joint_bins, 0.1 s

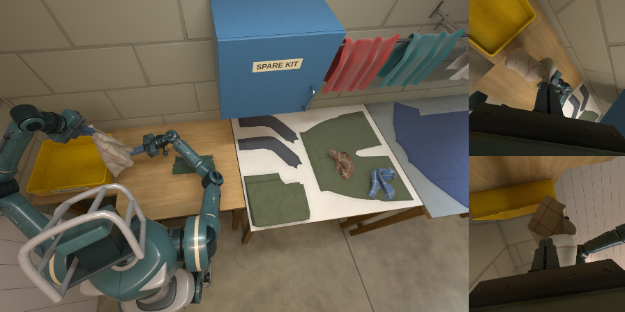R joints 64 9 -55 64 -53 67 -72, 505 120 176, -27 95 -14, -96 -27 1, 2. L joints 122 42 -73 90 105 -103 95, 462 177 416, 40 -22 -89, 55 -72 43, 2. Torso joints 323. Base. Camera -57 -311 1080, 48 -6 -87, -9 -100 2

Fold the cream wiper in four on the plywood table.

131 137 126 139 125 126 139 1 128 128 128 126 132 126 136 0 128 128 128 128
